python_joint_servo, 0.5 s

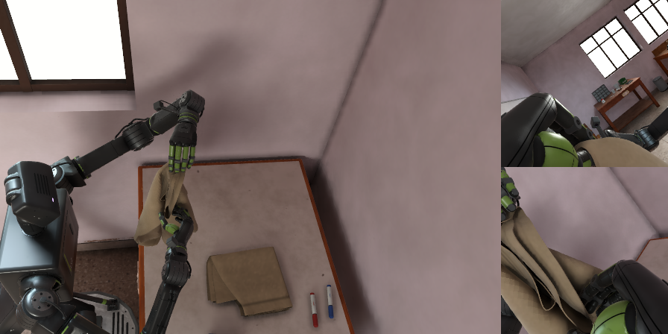R joints 64 32 -39 109 105 -52 63, 414 34 469, -50 85 -16, 86 51 0, 25, tips 15 24 125, 21 63 126, 4 65 125, -12 66 122, -28 68 109. L joints 102 27 -42 59 141 -92 -38, 436 88 626, -17 -63 -76, 19 73 -65, 0, tips 17 -37 126, 22 -53 127, 4 -51 126, -12 -47 122, -28 -49 109. Torso joints 462. Base. Camera 399 -751 1673, 20 61 -77, 98 -16 13
right.servo_j([1.113, 0.558, -0.672, 1.895, 1.827, -0.903, 1.092])
right.gripper.move(0.025)
right.move_thumb(0.015, 0.024, 0.125)
right.move_index(0.021, 0.063, 0.126)
right.move_middle(0.004, 0.065, 0.125)
right.move_ring(-0.012, 0.066, 0.122)
right.move_little(-0.028, 0.068, 0.109)
left.servo_j([1.785, 0.475, -0.739, 1.034, 2.459, -1.610, -0.667])
left.gripper.move(0.000)
left.move_thumb(0.017, -0.037, 0.126)
left.move_index(0.022, -0.053, 0.127)
left.move_middle(0.004, -0.051, 0.126)
left.move_ring(-0.012, -0.047, 0.122)
left.move_little(-0.028, -0.049, 0.109)
torso.move(0.462)
base.move(0.000, 0.000, 0.000)

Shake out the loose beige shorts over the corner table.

right.gripper.move(0.006)
right.move_thumb(0.015, 0.034, 0.125)
right.move_index(0.021, 0.051, 0.126)
right.move_middle(0.004, 0.056, 0.126)
right.move_ring(-0.012, 0.057, 0.122)
right.move_little(-0.028, 0.057, 0.109)
left.servo_j([1.787, 0.474, -0.740, 1.032, 2.459, -1.612, -0.666])
left.move_thumb(0.021, -0.079, 0.102)
left.move_index(0.018, -0.026, 0.113)
left.move_middle(0.005, -0.038, 0.119)
